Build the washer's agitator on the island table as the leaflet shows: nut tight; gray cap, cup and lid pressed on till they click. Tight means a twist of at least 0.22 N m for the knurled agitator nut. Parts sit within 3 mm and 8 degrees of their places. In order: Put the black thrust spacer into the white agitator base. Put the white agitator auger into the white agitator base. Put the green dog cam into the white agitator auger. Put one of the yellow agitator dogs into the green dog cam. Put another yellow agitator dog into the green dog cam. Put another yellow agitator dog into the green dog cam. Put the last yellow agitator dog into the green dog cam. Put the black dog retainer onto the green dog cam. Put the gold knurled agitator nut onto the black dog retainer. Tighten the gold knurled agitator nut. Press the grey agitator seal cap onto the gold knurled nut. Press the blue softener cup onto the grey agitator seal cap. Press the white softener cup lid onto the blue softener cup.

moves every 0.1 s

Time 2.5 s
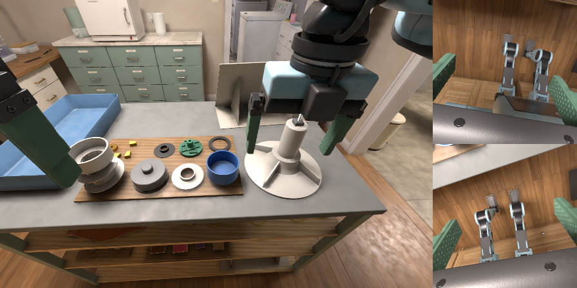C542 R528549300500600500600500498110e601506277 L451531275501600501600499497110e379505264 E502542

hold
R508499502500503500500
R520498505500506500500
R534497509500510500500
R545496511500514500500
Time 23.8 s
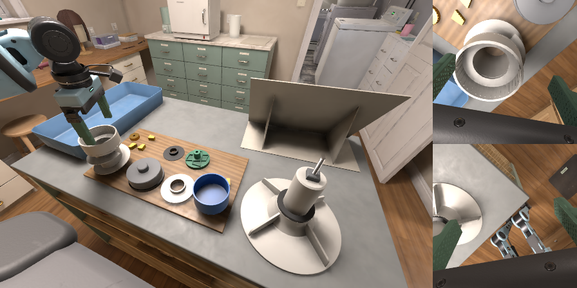C542 R606543269500600500554500416110e631517201 L417571348497600501514502401110e370533290 E523542

L476506512498486496500
L490512505500494498500
L498509502
hold
L500501500500500501500
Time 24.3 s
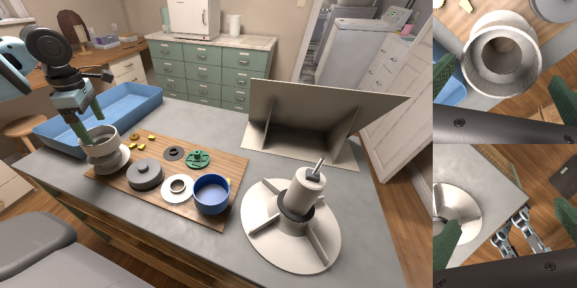C542 R606543269500600500554500416110e631517201 L412575350500600500523500403110e368535288 E523542

L500500500
L500501500
L498508501
L496516502
L497519502
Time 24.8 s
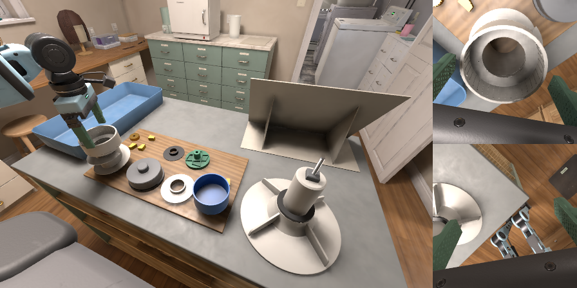C542 R606543269500600500554500416110e631517201 L411579351500600500523500403110e368536288 E523542

L499518501
L500517500
L500516500
L500510500
hold
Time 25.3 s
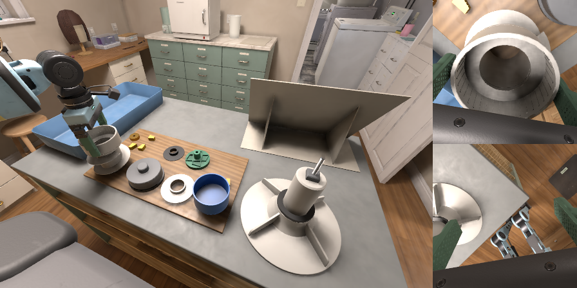C542 R606543269500600500554500416110e631517201 L411587351499600500523500403110e368538287 E523542

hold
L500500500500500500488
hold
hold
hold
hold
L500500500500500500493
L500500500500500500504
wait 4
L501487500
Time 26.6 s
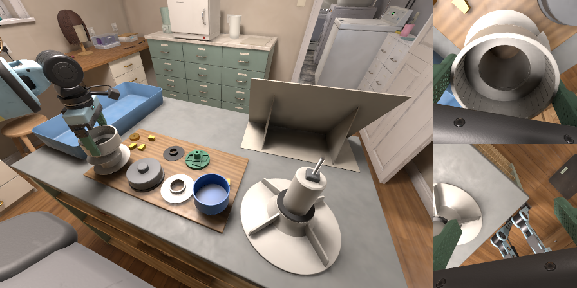C542 R606543269500600500554500416110e631517201 L411587351499600500523500403103e368538287 E523542

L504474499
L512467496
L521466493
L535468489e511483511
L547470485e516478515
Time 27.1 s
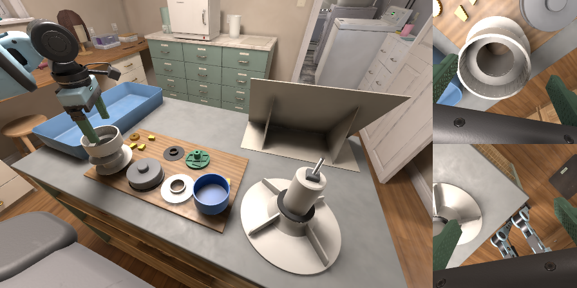C542 R606543269500600500554500416110e631517202 L420571348500600500523500403101e371532291 E523542

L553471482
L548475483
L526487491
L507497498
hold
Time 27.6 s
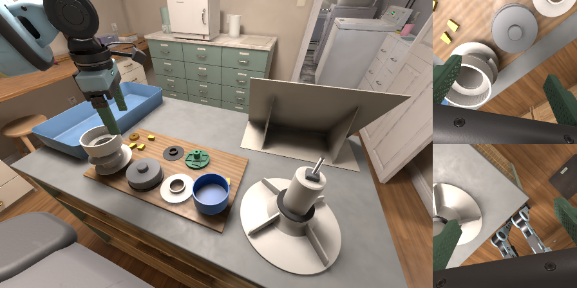C542 R606543269500600500554500416110e631517202 L438560342499600500523500403098e378525297 E523542

L499499500500500500500
L498491501
L494486503500500500513
L481496507
L469510511
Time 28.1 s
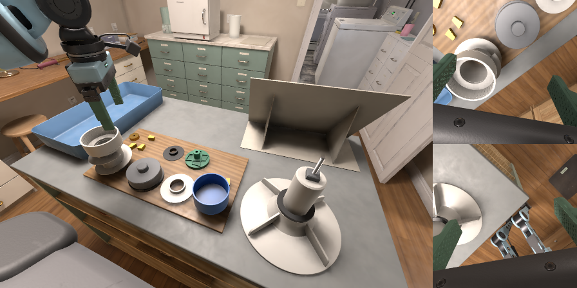C542 R606543269500600500554500416110e631517202 L435557343499600500523500403110e377525296 E523542

L461520514
L459524515
L462525514500500500500
L468524512
L479522508
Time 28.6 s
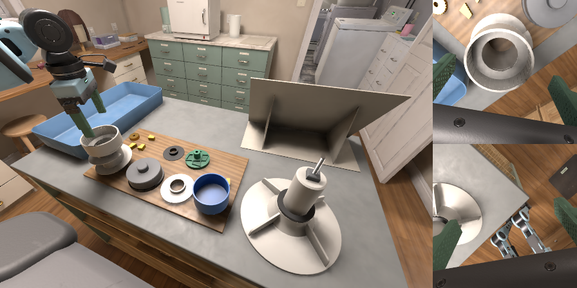C542 R606543269500600500554500416110e631517201 L415570350500600500523500403110e370533290 E523542

L490519503500500500500
L498511501
L500503500
hold
hold
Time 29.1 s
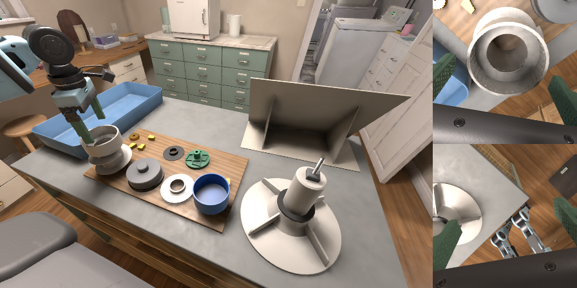C542 R606543269500600500554500416110e631517201 L412575351500600500523500403110e369535289 E523542

L501508498
L502516497
L501519498
L501518499
L500517499
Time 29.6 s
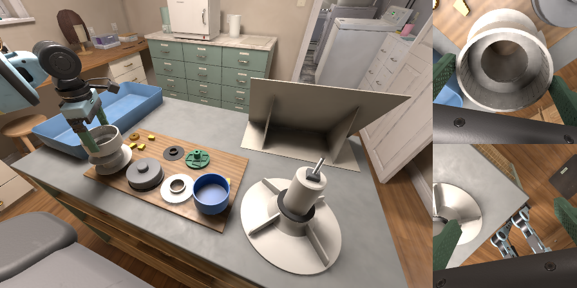C542 R606543268500600500554500416110e631517201 L413583350500600500523500403110e368537288 E523542

L500515500
L500509500
L500503500
hold
L500500500500500500488
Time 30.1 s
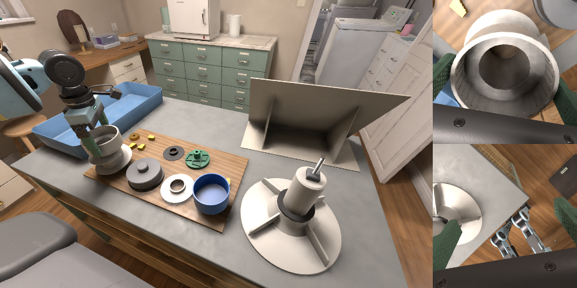C542 R606543269500600500554500416110e631517201 L412586351500600500523500403110e368538288 E523542

hold
hold
hold
hold
L500500500500500500493
L500500500500500500504
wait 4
L501486500e501494499
L502473499e502490501
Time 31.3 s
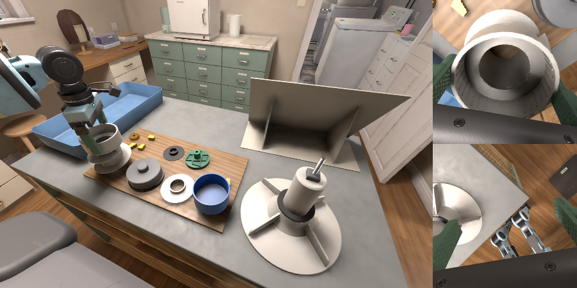C542 R606543269500600500554500416110e631517201 L413583350500600500523500403103e368537288 E523542

L506465499
L511465497500500500500
L519465494
L528467490
L541470487
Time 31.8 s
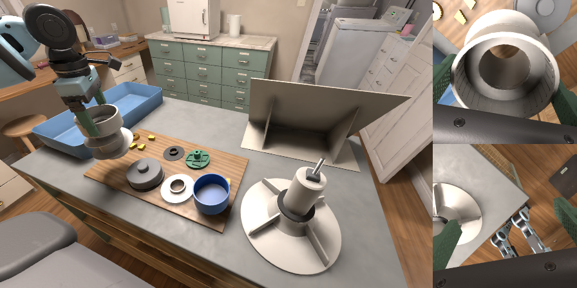C542 R606543269500600500554500416110e631517201 L423564347500600500523500403103e372531292 E523542

L552474483e520479517
L557477481e524476518
L558477480e529474519
L559477480e533473519
L559477480e537473518
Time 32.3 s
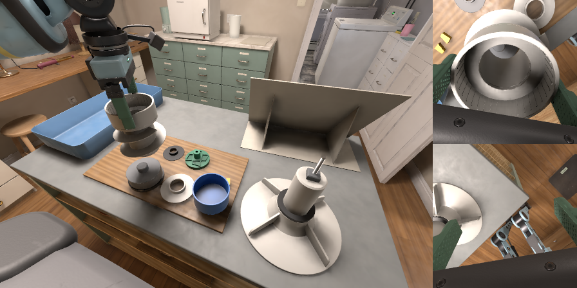C542 R606543268500600500554500416110e631517201 L454552336500600500523500403103e386518302 E523542

L559477481e541474517
L559477481e544474515
L559478481e547474512
L559478481e549475508
L559478481e552477505
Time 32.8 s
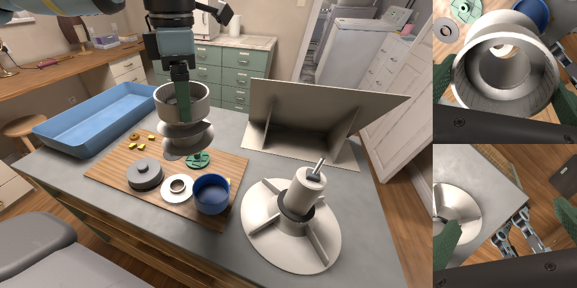C542 R606543268500600500554500416110e631517201 L487540326500600500523500403103e411504309 E523542

L559477481501500500500e554478501
L559477481e556479497
L559477481e557482493
L559477481e558484488
L558478481e559487484
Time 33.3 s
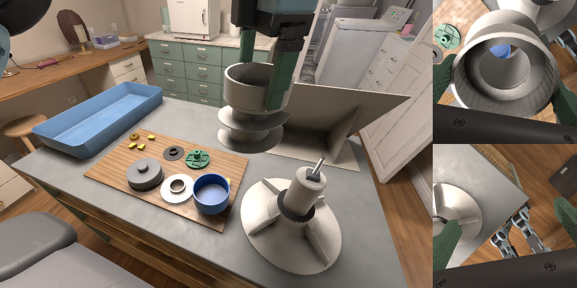C542 R606543269500600500554500416110e631517201 L519527315500600500522500403103e442493306 E523542

L559479480e561491479
L559482480e562495475
L555490482e558501474
L547498485501499499500e548505477
L529509491
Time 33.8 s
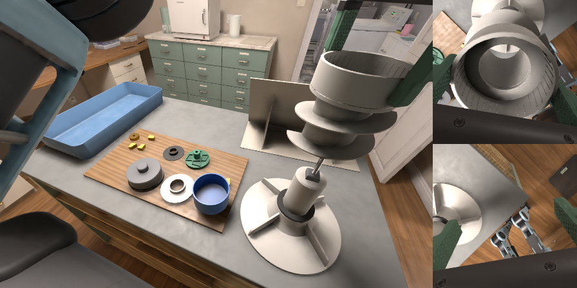C542 R606543269500600500554500416110e631517202 L547522305500600500523500403103e474492294 E523542

L512513497
L502510501
hold
hold
hold
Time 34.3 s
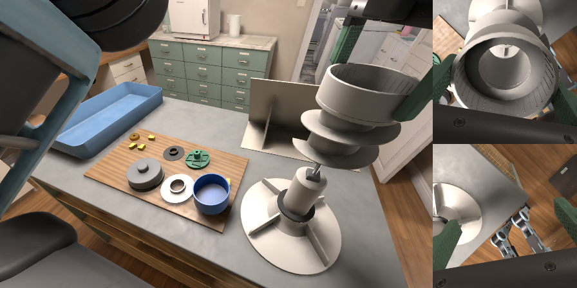C542 R606543269500600500554500416110e631517202 L549526305500600500523500403103e476494294 E523542

L499511499
L499523499
L499530500
L500530500e495508510
L500526500e496506507
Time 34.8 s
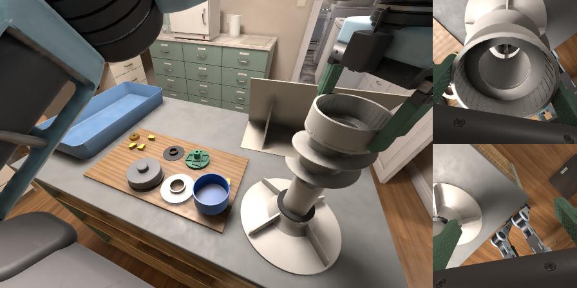C542 R606543268500600500554500416110e631517201 L549539305500600500523500403103e473497299 E523542

L500521499e497506506
L499520499e498507507
L499522500e498508507
L499528500500501500500e498510508
L499534500e499512509
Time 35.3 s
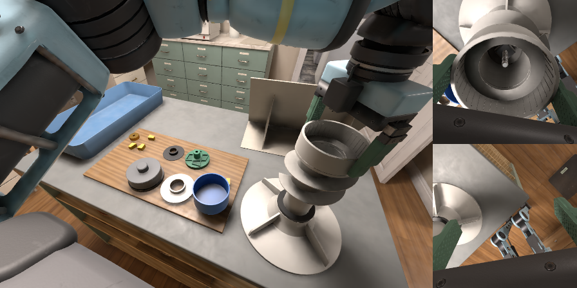C542 R606543268500600500554500416110e631517201 L549553305500600500523500403103e472501303 E523542

L500538500e500514509
L500537500e501514508
L499531500e501512506
L499522500e501508504
L499512499
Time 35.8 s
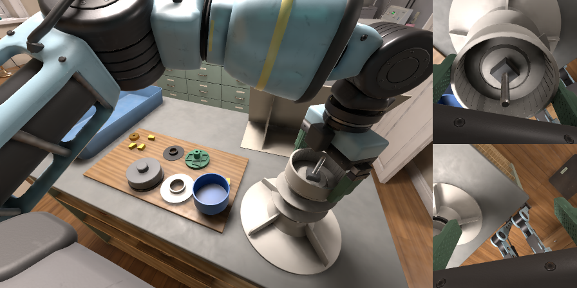C542 R606543268500600500554500416110e631517201 L549569305501600500523500403103e472508307 E523542

hold
L500501500500500501500
hold
hold
L500499500500500500500
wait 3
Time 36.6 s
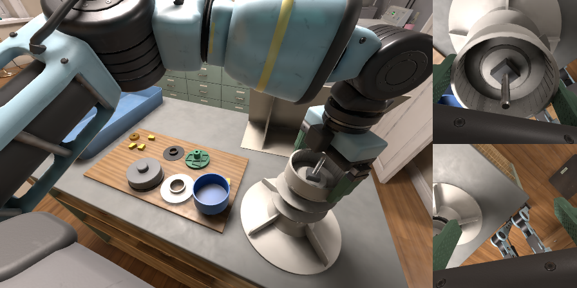C542 R606543268500600500554500416110e631517201 L549569305501600500523500403103e472509307 E523542

L500500500500500500510
hold
hold
hold
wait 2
L500487500
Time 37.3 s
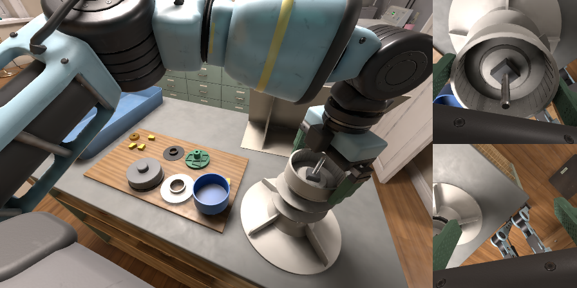C542 R606543269500600500554500416110e631517201 L549569305500600500523500403110e472509307 E523542

L500473500
L499464500
L495464503500499501460e497484492
L484472513500498501460e486486499
L472486523500496500460e473492508
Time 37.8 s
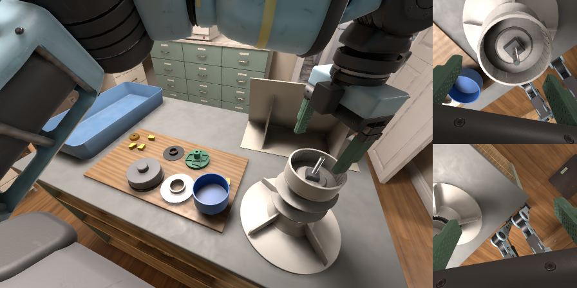C542 R606543269500600500554500416110e631517202 L544552309500600500525500403089e469502305 E523542

L461504531500495500460e462500516
L455519535500494500460e457507519
L454529536500493500471e456514520
L455534535500493500500e459516517
L455534534500493500500e460517514
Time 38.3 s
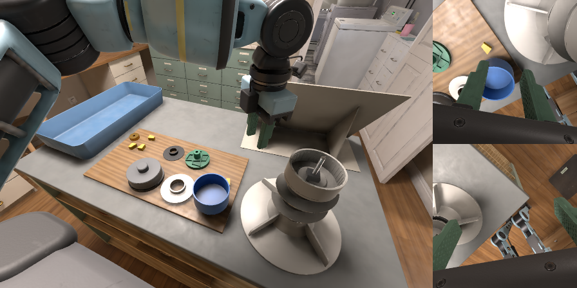C542 R606543269500600500554500416110e631517201 L520565327501600500537500407038e446506314 E523542

L455534534500493500500e461518511
L455535534500493500500e464519509
L455535535500493501500e465519506
L456534535500493501500e469521505
L457534534500493500500e471520503
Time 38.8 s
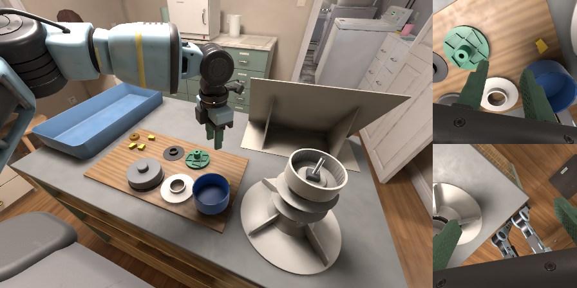C542 R606543269500600500554500416110e631517201 L496584347500600500549500413038e427517318 E523542

L461531531500494500500e475517501
L466529526500495500500e482515501
L478526517
L490521508500498500500
L497512502
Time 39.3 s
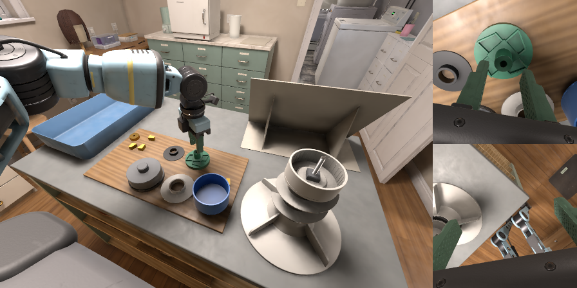C542 R606543269500600500554500416110e631517201 L483598356500600499555499416038e418525319 E523542

L500503501
hold
hold
L500510500
L499520500
L499523500
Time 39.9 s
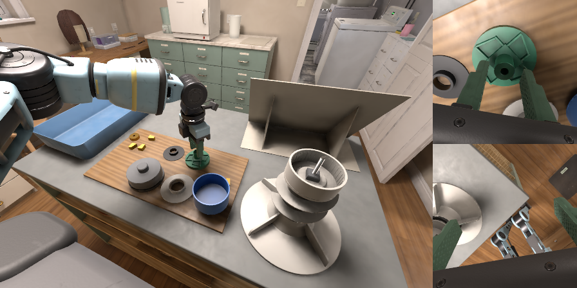C542 R606543269500600500554500416110e631517201 L483604357500600499555500416038e418528320 E523542

L500518500
L500511500
hold
hold
L500500500500500500479
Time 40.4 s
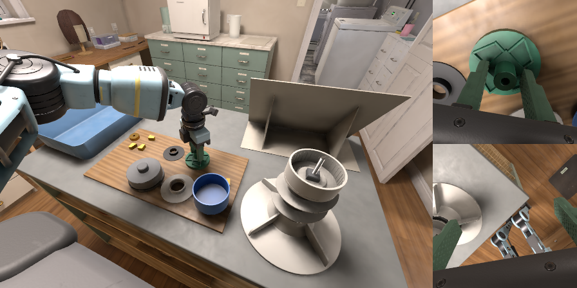C542 R606543269500600500554500416110e631517201 L483608357500600500555500416038e419531320 E523542

hold
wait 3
L501500500500500500491
hold
hold
hold
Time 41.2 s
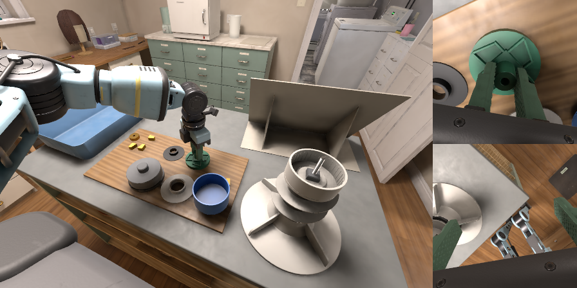C542 R606543269500600500554500416110e631517201 L483608357500600500555500417023e419531320 E523542

L502487498
L505475495500501500500e500484497
L515467488500503500500
L524466481500504500500
L531465477500505500500
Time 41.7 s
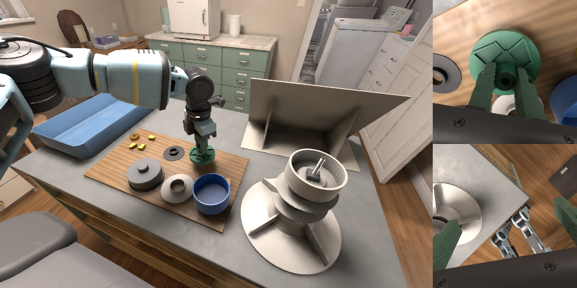C542 R606543269500600500554500416110e631517201 L489595352500600500552500415023e421524320 E523542

L532465476500505500500
L532466474500505500500e522480497
L532465475500505500500e523478495
L533465475500505500500e525481495
L533466475500505500500e527482494
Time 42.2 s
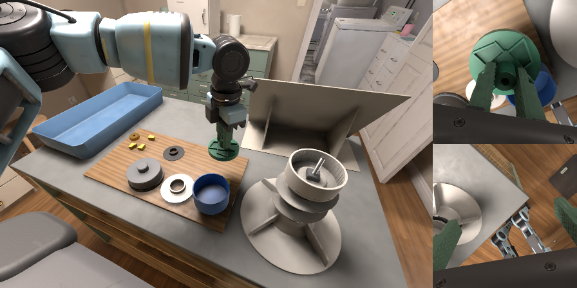C542 R606543269500600500554500416110e631517202 L507576338500600500543500410023e433513318 E523542

L533466475500505500500e528483493
L532466475500505500500e528483491
L532466475500505500500e529484490
L532466475500505500500e530484488
L533466475500505500500e531484486
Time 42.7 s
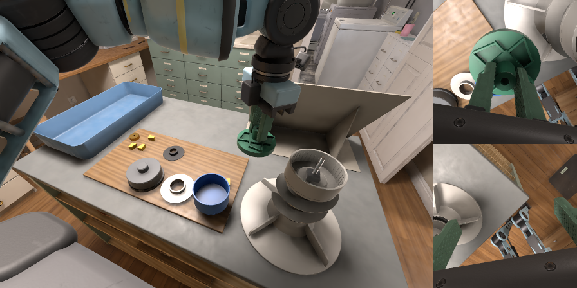C542 R606543269500600500554500416110e631517201 L525557324500600500535500406023e449504312 E523542

L533467475500505500500e532486484
L534470474500505500500e533489483
L535476473500505500500e534492482
L535486473500505499500e534495483
L532498475500504499500e530499485
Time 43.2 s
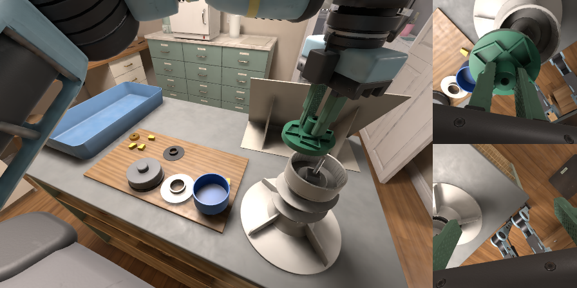C542 R606543269500600500554500416110e631517202 L543543309500600500525500403023e467499303 E523542

L521508484500503500500
L510513493
L502510498
L500504500
hold
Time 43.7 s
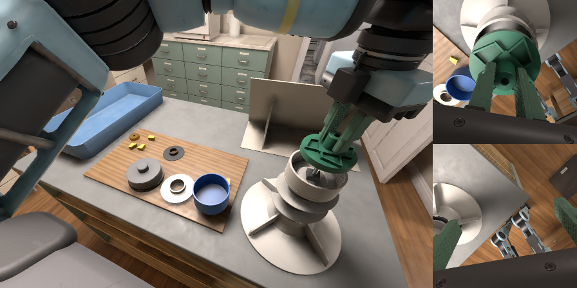C542 R606543269500600500554500416110e631517201 L549547305500600500523500403023e473500301 E523542

hold
hold
L500501500
L500503500
L500506500
L500509500
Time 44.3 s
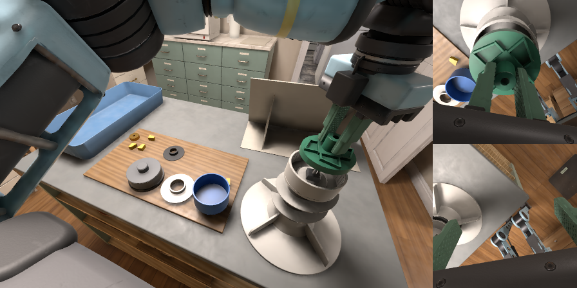C542 R606543269500600500554500416110e631517201 L549549305500600500523500403023e473501302 E523542

L500512500
L500515499
L500517499
L500518500
L500518500e499504503
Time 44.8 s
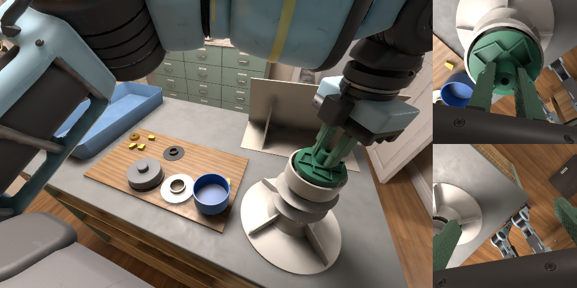C542 R606543269500600500554500416110e631517201 L549557305500600500523500403023e472505304 E523542

L500516500
L500513500
L500509500
L500506500
L500503500
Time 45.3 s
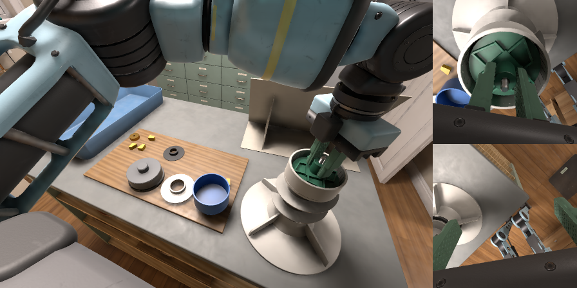C542 R606543269500600500554500416110e631517201 L549564305500600500523500403023e472507305 E523542

hold
hold
L500501500500500500513
hold
hold
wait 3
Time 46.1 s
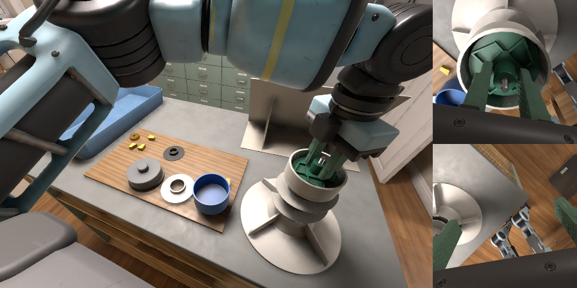C542 R606543269500600500554500416110e631517201 L549564305500600500523500403036e472507306 E523542

hold
L500500500
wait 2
L500486500
L500472500
L499464501e500485491
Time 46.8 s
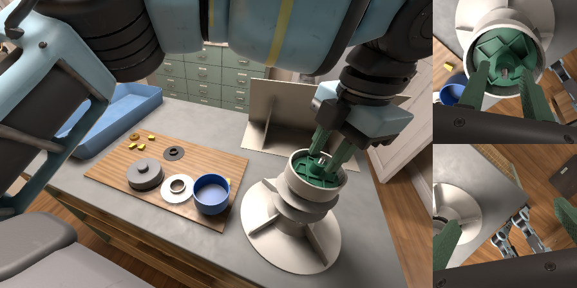C542 R606543269500600500554500416110e631517201 L549556305500600500523500403036e472505305 E523542

L496464503500500501493e499485491
L486471511500502502500e491489497
L476484518499504503500e483495505
L469504523499505504500e477503513
L467520524500506504500e475507516
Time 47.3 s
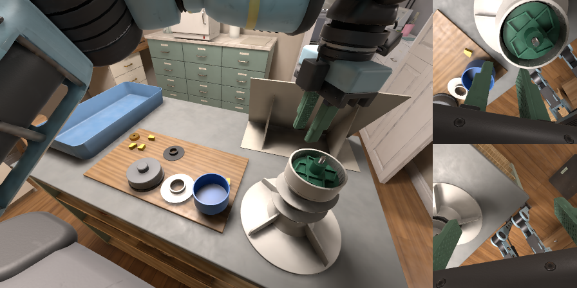C542 R606543269500600500554500416110e631517201 L538549313496600499517500401029e466501305 E523542

L469534522499506505500
L472542519499506505500
L475545518500507505500
L475545518500507505500e486519513
L475544518499507505500e487518511
